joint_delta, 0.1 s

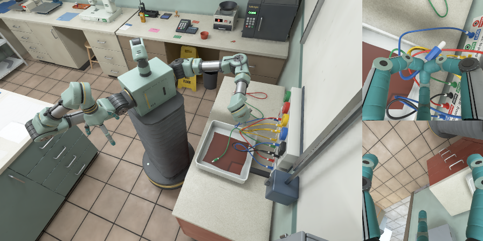R joints 163 69 -106 123 -110 162 116, 218 -345 440, 0 0 -100, 57 82 0, 142, tips 0 -82 147, 71 41 147, -71 41 147. L joints 109 36 -110 96 143 -137 9, 504 312 224, -7 50 -86, 16 86 49, 2, tips 0 11 130, 8 -1 134, -8 0 134. Torso joints 434. Base. Camera 852 -349 1132, -51 33 -79, 63 77 -8

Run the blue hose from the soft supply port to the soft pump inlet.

R500500500500500500500500 L498427469448458450279498t500497498i485504489m515504489 B500500500
